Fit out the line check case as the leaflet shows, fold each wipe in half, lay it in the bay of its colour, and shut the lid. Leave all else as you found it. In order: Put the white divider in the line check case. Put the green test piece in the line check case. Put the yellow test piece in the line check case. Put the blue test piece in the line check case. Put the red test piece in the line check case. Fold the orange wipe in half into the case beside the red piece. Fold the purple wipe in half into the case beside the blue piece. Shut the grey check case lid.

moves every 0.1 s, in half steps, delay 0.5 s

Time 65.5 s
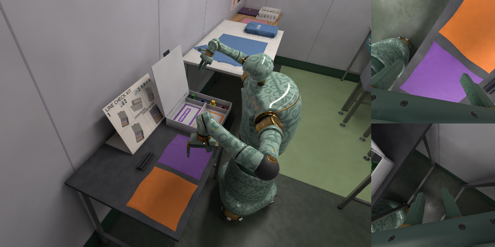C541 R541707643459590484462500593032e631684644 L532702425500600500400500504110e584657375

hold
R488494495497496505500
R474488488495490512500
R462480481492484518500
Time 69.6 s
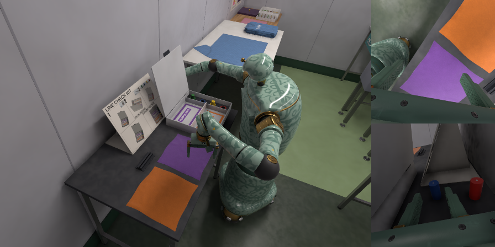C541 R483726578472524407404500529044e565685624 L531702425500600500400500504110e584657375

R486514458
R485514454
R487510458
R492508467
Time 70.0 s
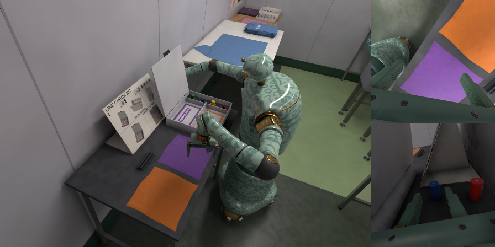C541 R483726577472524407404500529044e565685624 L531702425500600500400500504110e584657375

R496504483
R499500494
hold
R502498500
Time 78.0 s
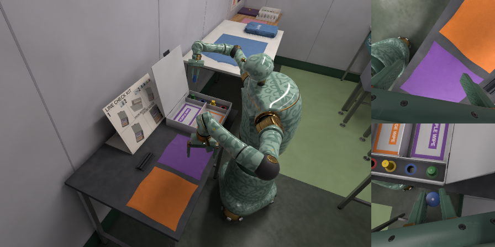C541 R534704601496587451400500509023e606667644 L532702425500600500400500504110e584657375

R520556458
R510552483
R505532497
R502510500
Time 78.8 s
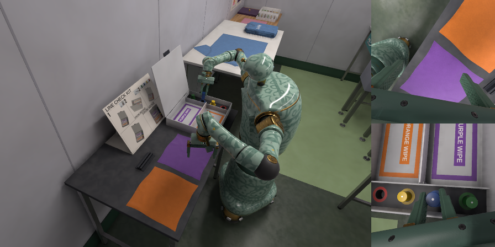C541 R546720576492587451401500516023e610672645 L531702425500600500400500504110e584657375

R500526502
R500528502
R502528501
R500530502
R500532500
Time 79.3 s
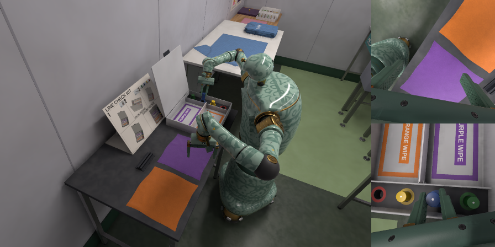C541 R547721576492587451401500516023e610672645 L532702425500600500400500504110e584657375

R502520500
hold
R502502500
hold
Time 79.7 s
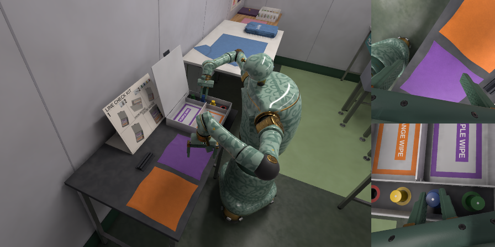C541 R547727576492587451401500516023e610673645 L532702425500600500400500504110e584657375

R502502500500500500514
R502502500500500500509
hold
hold
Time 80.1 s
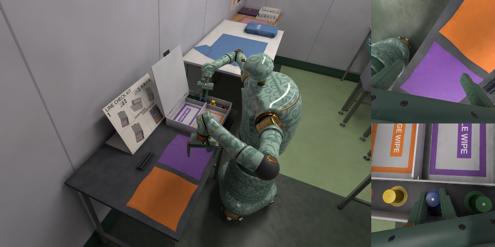C541 R547731576492587451401500516023e610673645 L532702425500600500400500504110e584657375

R500494500
R500472500
R499448502
R492434516496502501500
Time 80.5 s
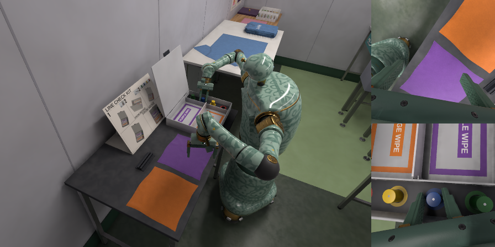C541 R547731576492587451401500516032e610673645 L531702425500600500400500504110e584657375

R482432537492506502500
R470460561488512503500
R458494580484518504500
R452514588483518504500
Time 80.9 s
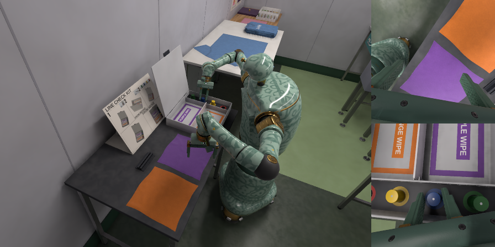C541 R546725576492587451401500516032e610673645 L531702425500600500400500504110e584657375

R452518588483518504500
R447518587483520504500
R440514581483520506500
R426510568482522509500
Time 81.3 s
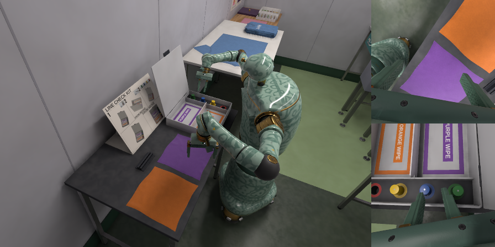C541 R540717589485582445403499525032e616674645 L532702425500600500400500504110e584657375

R412508551480524509500
R401504527480526511500e437482495
R398502503481526515500e436482489
R400498478482526517500
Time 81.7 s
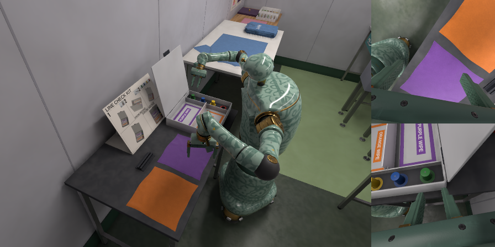C541 R528720607474573437408500538032e615675645 L532702425500600500400500504110e584657375

R405500456481526515500
R406500443481526515500
R409500440482524517500
R417504440483520516500
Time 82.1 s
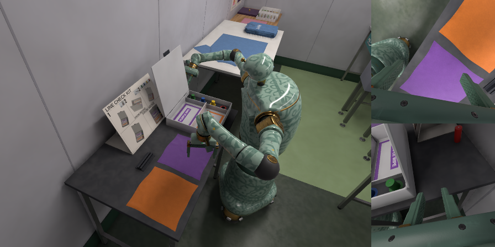C541 R508721614457560433416500554032e602671644 L531702425500600500400500504110e584657375

R428512442483514515500
R436516440483506516500
R440520441485502516500
R451518450489502513500
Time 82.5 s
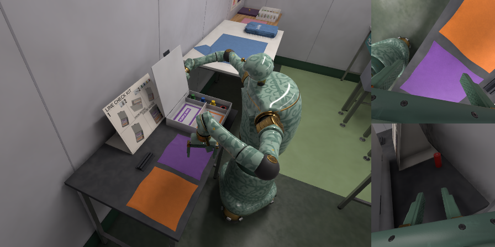C541 R487721603439545435427500568032e589673640 L531702425500600500400500504110e584657375

R465514459490502511500e467532473
R482508476
hold
hold
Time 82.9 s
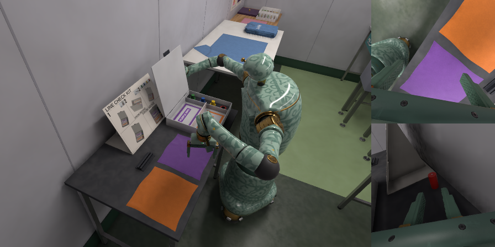C541 R472725592431530434431500572032e577682634 L531702425500600500400500504110e584657375

hold
R488502486500500500512
R475506473
R467510467
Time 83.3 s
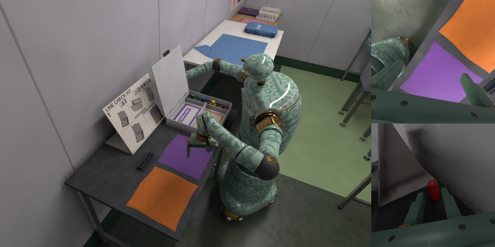C541 R467727586429524434432500573032e573686630 L531702425500600500400500504110e584657375

R467510467
R472508470
R478508477
R486504487
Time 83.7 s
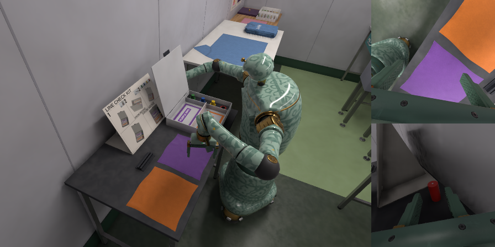C541 R464728584429524433431500573044e570687628 L532702425500600500400500504110e584657375

hold
hold
hold
R502500500498500500460
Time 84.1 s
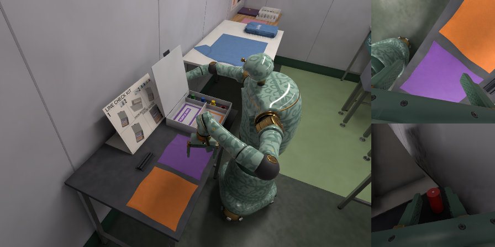C541 R458730577429524433431500573044e564690622 L531702425500600500400500504110e584657375

R502500500498500500460
R500498500500500500470
hold
hold
hold
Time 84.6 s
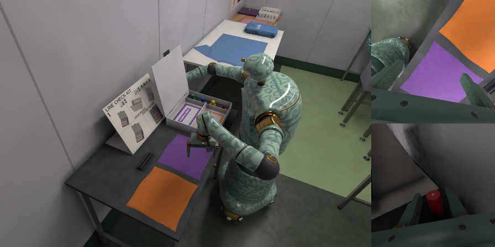C541 R457730577429524434432500573043e563690621 L531702425500600500400500504110e584657375

R513484509
R526474520
R545480538
R561492553
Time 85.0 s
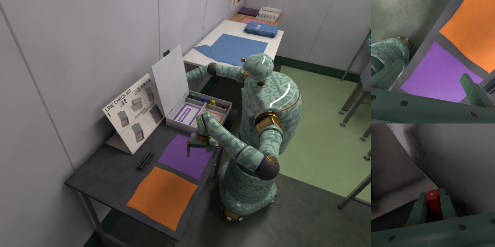C541 R457730577429524433432500573023e563690621 L531702425500600500400500504110e584657375

R568498559
R568498559
R568498557
R563500554
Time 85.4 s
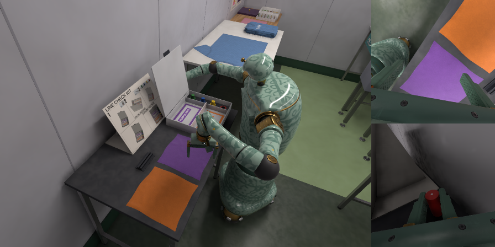C541 R462727581429524434432500573023e568687626 L531702425500600500400500504110e584657375

R547506540
R528512522
R510514508
R503516503e498500499
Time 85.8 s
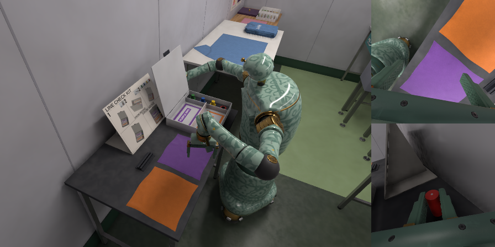C541 R477727594429524434432500573023e582686636 L531702425500600500400500504110e584657375

R502510500
hold
hold
R500500502500500500517
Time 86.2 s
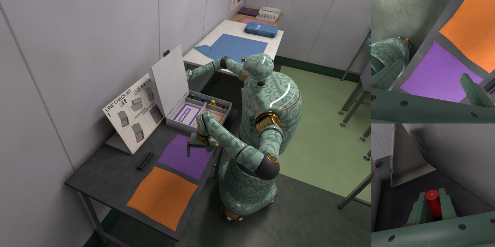C541 R483729600429524434432500573023e588686639 L531702425500600500400500504110e584657375

hold
hold
hold
hold
hold
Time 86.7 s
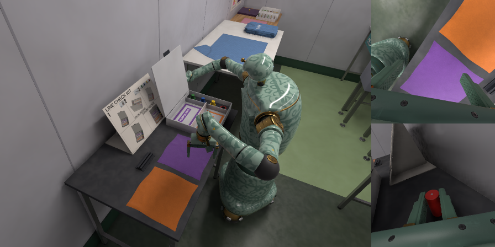C541 R483730600429524433432500573023e588685638 L532702425500600500400500504110e584657375

R501498498505496497500
R501498498512492491500
R499500496517488484500
R499500496520486481500
R500500498522486480500
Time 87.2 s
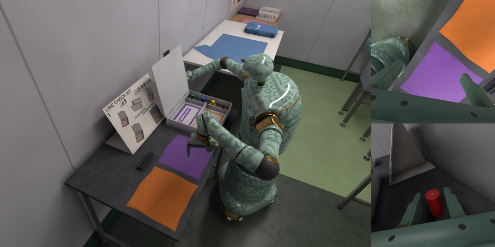C541 R483731600429524433432500573040e587686638 L532702425500600500400500504110e584657375

R502502501524486480500
R502502500526486479500
R502502500526486481500
R502502501527486483500
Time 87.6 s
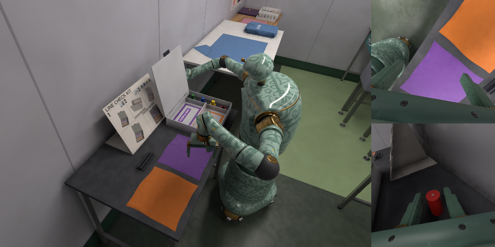C541 R483731599437536432427500568040e584680637 L532702425500600500400500504110e584657375

R502502501527484483500
R502502501527484483500
R502502501527486483500
R502502501527486485500
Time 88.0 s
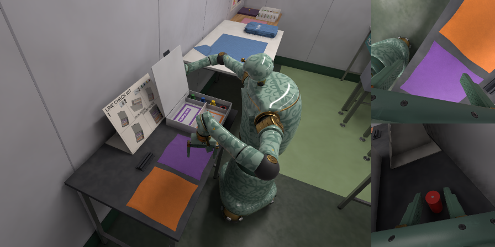C541 R483731599451556434420500560040e578673634 L532702425500600500400500504110e584657375

R502500500526486487500e469484475
R502500500520490489500
R502500501515492492500
Re495502495
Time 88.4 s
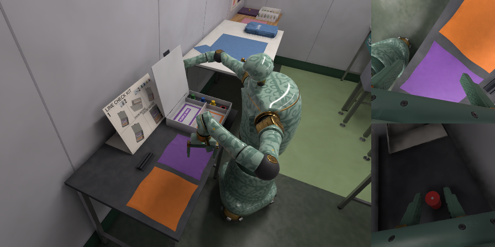C541 R484732599466574442413500550040e570667629 L531702425500600500400500504110e584657375

hold
hold
hold
R502500501
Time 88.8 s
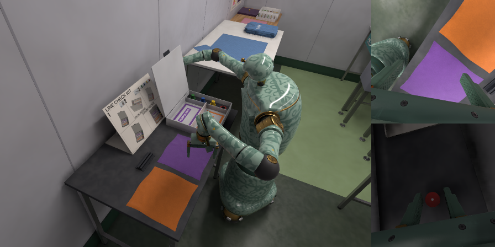C541 R484732600478585453409500542040e565664625 L531702425500600500400500504110e584657375

R505500503502500500500
hold
hold
hold
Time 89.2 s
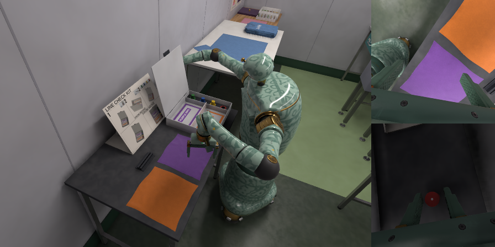C541 R484732600479586454409500541040e565665625 L531702425500600500400500504110e584657375

R502498500500500500460
hold
hold
hold
hold
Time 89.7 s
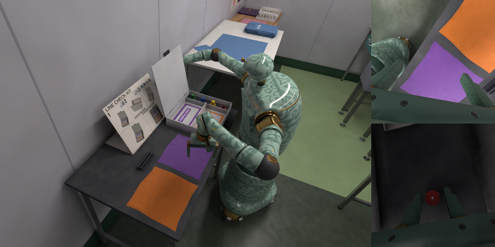C541 R485732600480587455409500541040e566665625 L531702425500600500400500504110e584657375

hold
R500474500
R503448503
R516432517e525478517
R533434533500502500500
R554456551
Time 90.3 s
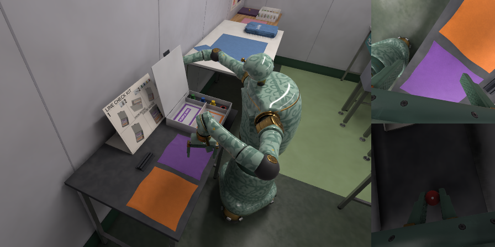C541 R485732600480587455409500541023e566665625 L531702425500600500400500504110e584657375

R573478560
R584488557e584516549
R592488545500502498500
R596484538
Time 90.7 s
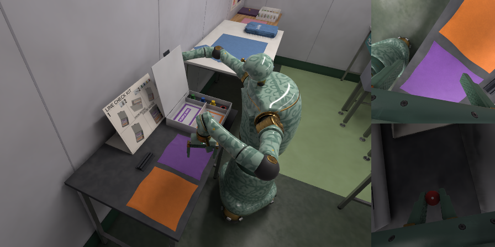C541 R488720604479587455409499542023e571660629 L531702425500600500400500504110e584657375

R597482536
R597480536500500498500
R595478534
R593476535500500498500
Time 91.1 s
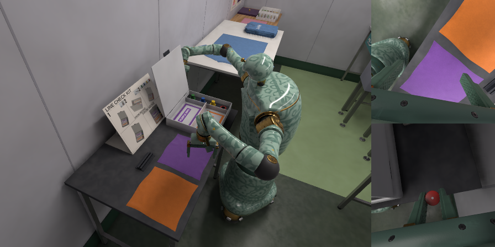C541 R505716616478587455410499543023e589662639 L531702425500600500400500504110e584657375

R589476534500502498500
R571480528
R552484520
R527490510
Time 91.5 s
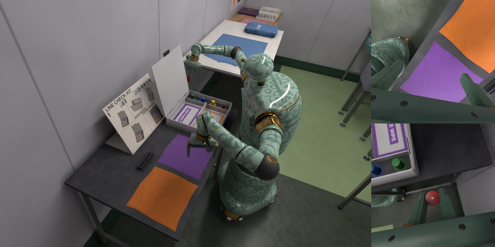C541 R525712623478587455410499543023e610670645 L532702425500600500400500504110e584657375

hold
R502500500
hold
hold
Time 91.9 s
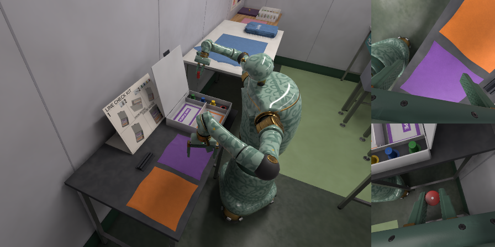C541 R541707629477586455410499544023e622679645 L532702425500600500400500504110e584657375

B501505498
B502515496
B503525493
B505534489
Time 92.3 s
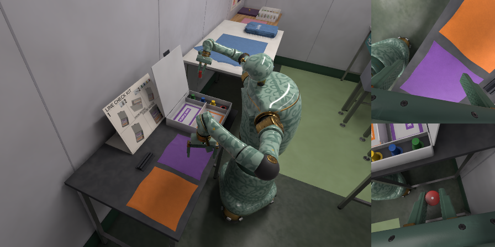C541 R542707629478587455410500544023e623679645 L531702425500600500400500504110e584657375

B506543486
B507551484
B509558483
B510563481
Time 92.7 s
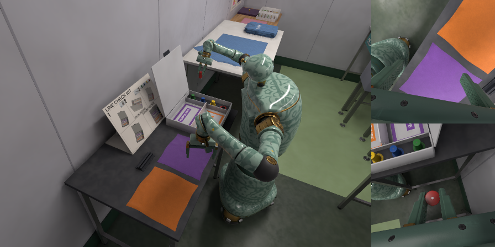C541 R542707625478587455411500545023e623679639 L530702420500600500400500505110e581657370

B510566480
B510567480
B510566480
B509564481
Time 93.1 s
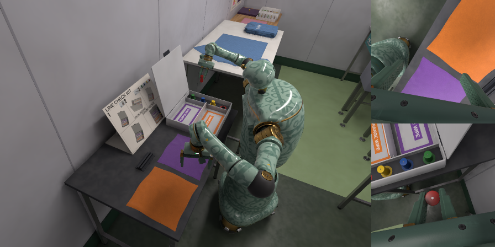C541 R544707608475587456413500549023e626679619 L522701404500600500400500510110e571657352

B509561481
B508554483
B507548486
B506540488
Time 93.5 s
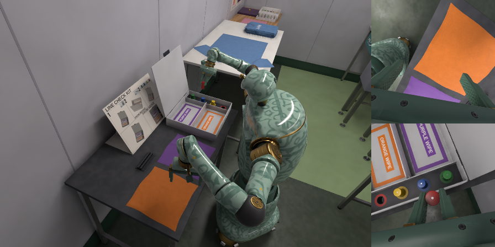C541 R544707585473587458416500554023e627679591 L510702383500600500401500516110e556657328

B504529491
B503520494
B501510497
hold
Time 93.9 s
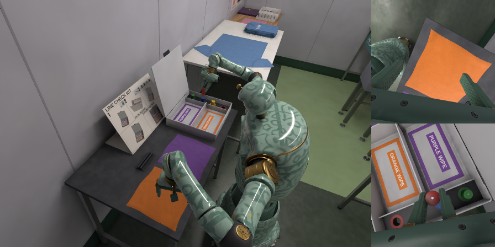C541 R544707567471587459419500559023e627679568 L499702366500600500402500521110e542657309

hold
hold
hold
hold
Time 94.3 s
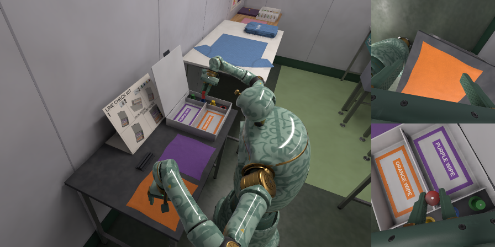C541 R543707559470587460420500560023e626679559 L495702360500600500403500523110e537657302

hold
R529500501500496500500
R558502502500490500500
R587504501500486500500
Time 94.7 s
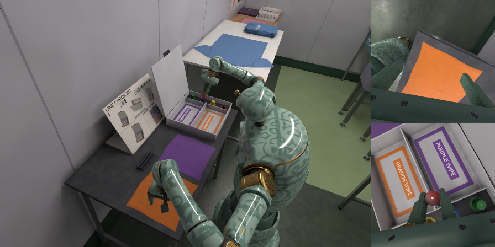C541 R544707559470587460420500560023e626679559 L495702360500600500403500523110e537657302

R601504502500482498500
R610506502500480498500e561520471
R608508502500480498500e564516466
R594524504500484498500e556508468
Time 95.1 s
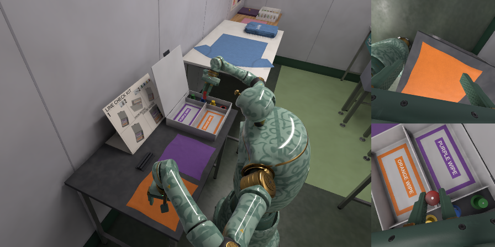C541 R549707560471587459418500558023e630682558 L495702360500600500403500523110e537657302

R575544502500486498500e546506470
R543554500
R515550501
R502528500
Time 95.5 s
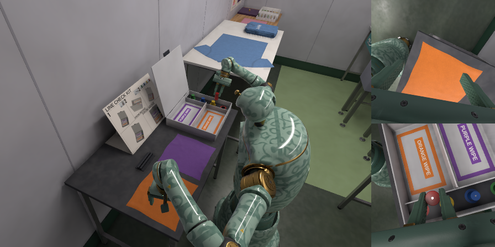C541 R572708560476586456411499546023e644687551 L495702360500600500403500523110e537657302

R500508500
hold
hold
R500516500
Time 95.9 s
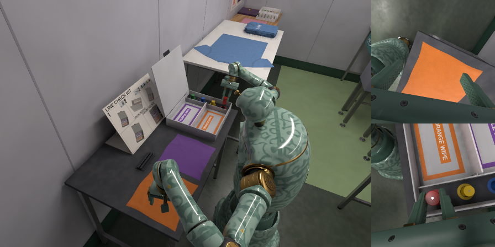C541 R582719560479586454409500541023e651689546 L495702360500600500403500523110e537657302

R500530502
R500532502
R500528500e501512496
R500530500e497518497
R502532500
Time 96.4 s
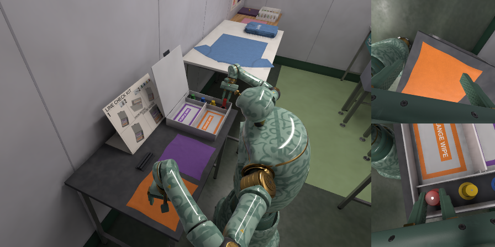C541 R582720560479586454409500541023e651690546 L495702360500600500403500523110e537657302

R502522500
hold
R500504500
hold
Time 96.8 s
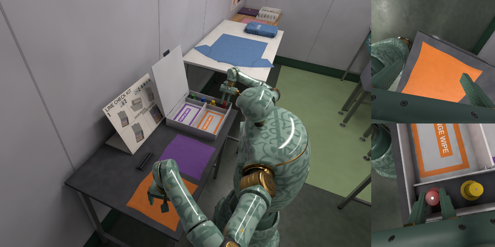C541 R581727560479586454409500541023e651693545 L495702360500600500403500523110e537657302

R500504500502500500515 L500500500500500500460
R500504500502500500509 L500500500500500500460
L500498500500500500460
L502498500500500500466
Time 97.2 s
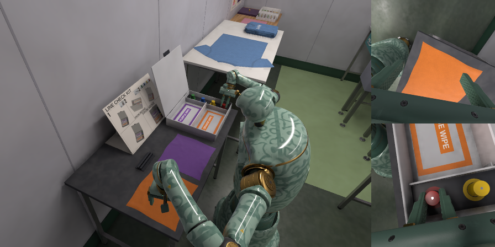C541 R582731561479586454409500541023e651694545 L495702360500600500403500523110e537657302

hold
hold
R502494500
R502470500 L498500500
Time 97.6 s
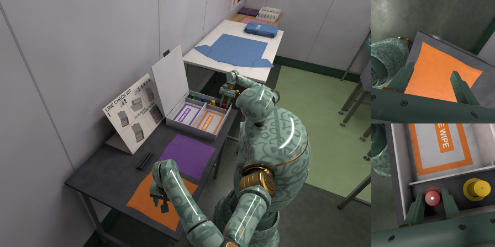C541 R581731561480587455409500541032e651694544 L495702360500600500403500523053e537657302

R499444496 L497502503500502500500
R485426481e487484514 L495504503
R470424462e478490518 L495506503500502500500
R452448440e471506517 L495506503500504500500
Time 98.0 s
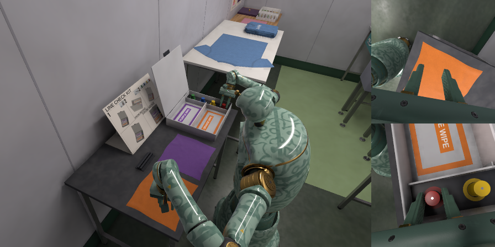C541 R582731561479587455409500541032e652694544 L495702360500600500403500523036e537657302

R437478421e467520516 L493504504
R433494412e459520518 L491506504500504500500
R434498409e458510521 L491508504500504502500
R436496409e458494523 L489508505500504502500
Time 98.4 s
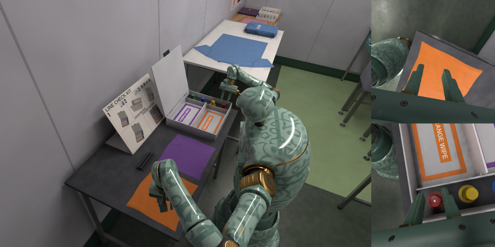C541 R578717557480587455409500541032e650690547 L494703361500600500403500524036e536657303

R438496408500500502500e459472527 L489508507500504500500
R440498408e450456529 L489508507500504500500
R438500406500500500500e442446533 L487510507500506500500
R435498405e425436531 L485510508500506500500
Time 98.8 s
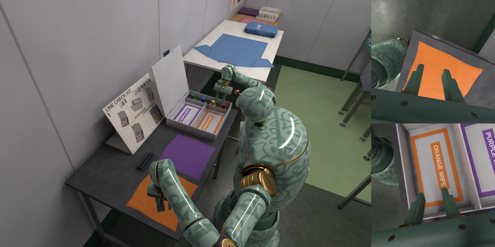C541 R565714539481587455409500541032e641693551 L492704362500600500404500527036e535658304

R440498406 L487512507500506500500
R440498406500502502500 L487510507502506501500
R441498405 L487510507502506501500
R445498402502500501500 L485510508500506500500
